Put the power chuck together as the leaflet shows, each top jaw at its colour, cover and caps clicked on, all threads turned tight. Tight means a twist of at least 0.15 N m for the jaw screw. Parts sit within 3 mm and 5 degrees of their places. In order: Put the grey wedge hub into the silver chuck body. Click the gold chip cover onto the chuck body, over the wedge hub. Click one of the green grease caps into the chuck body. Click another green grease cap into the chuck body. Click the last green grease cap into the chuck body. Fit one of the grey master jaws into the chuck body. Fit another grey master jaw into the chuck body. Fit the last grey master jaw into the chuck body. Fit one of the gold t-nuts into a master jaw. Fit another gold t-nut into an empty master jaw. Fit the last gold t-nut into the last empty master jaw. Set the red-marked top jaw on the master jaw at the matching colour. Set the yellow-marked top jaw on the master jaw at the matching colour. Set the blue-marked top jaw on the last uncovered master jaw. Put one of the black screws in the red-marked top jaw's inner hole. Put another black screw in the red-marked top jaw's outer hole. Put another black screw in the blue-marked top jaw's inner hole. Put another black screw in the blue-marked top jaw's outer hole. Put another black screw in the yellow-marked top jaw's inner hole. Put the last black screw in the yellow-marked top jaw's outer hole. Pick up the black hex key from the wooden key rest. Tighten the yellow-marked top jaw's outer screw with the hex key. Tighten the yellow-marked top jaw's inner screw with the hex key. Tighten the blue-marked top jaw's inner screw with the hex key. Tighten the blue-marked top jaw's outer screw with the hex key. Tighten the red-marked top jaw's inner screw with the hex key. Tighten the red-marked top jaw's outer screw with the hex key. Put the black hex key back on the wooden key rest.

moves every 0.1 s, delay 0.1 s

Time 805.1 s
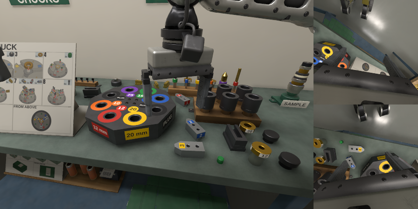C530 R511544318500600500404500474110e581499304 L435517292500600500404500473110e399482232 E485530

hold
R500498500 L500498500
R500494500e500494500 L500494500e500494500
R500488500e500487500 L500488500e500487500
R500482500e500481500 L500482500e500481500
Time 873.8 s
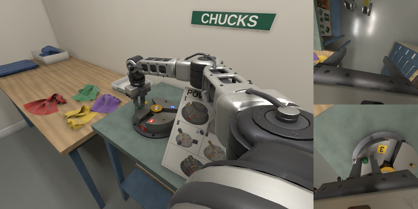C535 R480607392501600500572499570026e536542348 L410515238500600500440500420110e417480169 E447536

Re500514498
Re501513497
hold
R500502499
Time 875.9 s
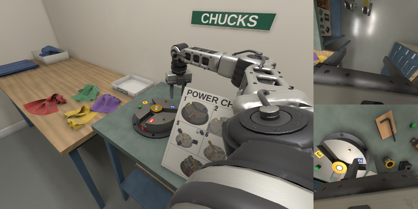C535 R529598402503600500599496512045e566538341 L410515238500600500440500420110e417480169 E447536

R557522506501521499500
R554520506502520499500
R548518504501517499500
R536514503501513499500
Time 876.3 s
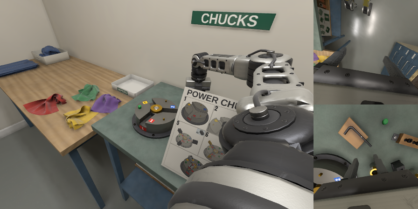C535 R553607405506600501598495481045e572536338 L410515238500600500440500420110e417480169 E447536

R523509502501509499500
R511504501
R504501500500501500500
hold
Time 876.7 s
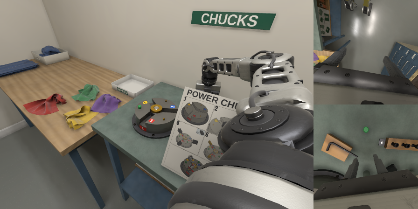C535 R565611406507600501594494467045e573537337 L410515238500600500440500420110e417480169 E447536

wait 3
R499500500
hold
R499500500
hold
hold
B504500501
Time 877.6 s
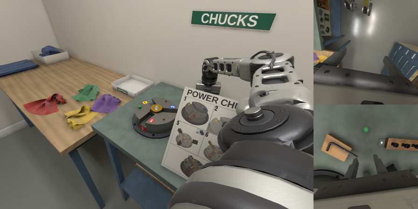C535 R564611406506600501594494468045e573537337 L410515238500600500440500420110e417480169 E447536

B516500502
B532500504
B546500506
B552500507
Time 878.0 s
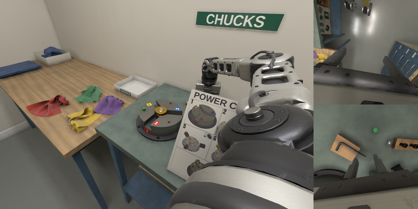C535 R564611406506600501594495468045e575537336 L410515238500600500440500420110e419480168 E447536

B551501507
B543501506
B529500504
B513500502
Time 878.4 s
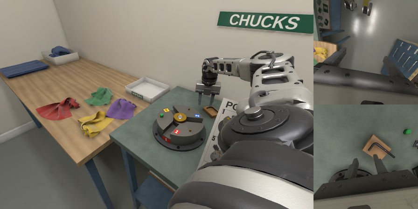C535 R565612405507600501594494468045e575537336 L410516238500600500440500420110e419480168 E447536

B510500499
B522500497
B539500496
B550500495
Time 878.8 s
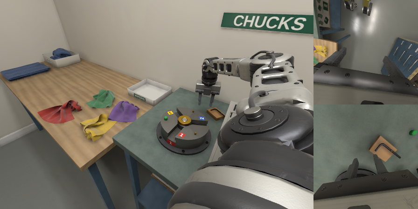C535 R564611406506600501594495468045e572537338 L410515238500600500440500420110e417480169 E447536

B552499494
B547499495
B535500496
B518500498
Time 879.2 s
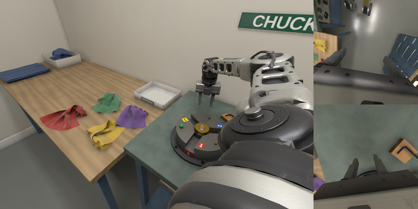C535 R564612405507600501594494468045e575537336 L410516238500600500440500420110e419480168 E447536

hold
hold
hold
hold
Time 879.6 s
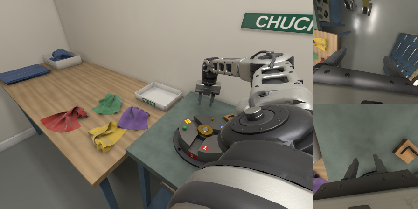C535 R564611406506600501594494468045e572537337 L410515238500600500440500420110e417480170 E447536

hold
hold
R511500497500506500500
R524501494501512499500
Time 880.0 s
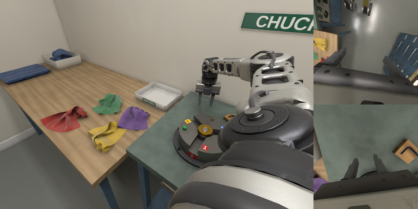C535 R565612406506600501594494467045e573537337 L410515238500600500440500420110e417480169 E447536

R541502489502520499500
R552502484502527499500
R560502482503531499500
R562503481503532499500
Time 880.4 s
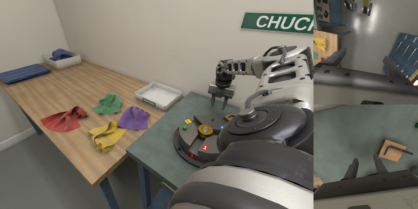C535 R583612400508600501578494438045e578532333 L410515238500600500440500420110e417480169 E447536

R563503480503532499500
R562504479503532499500
R558507479503531499500
R552508480503528499500
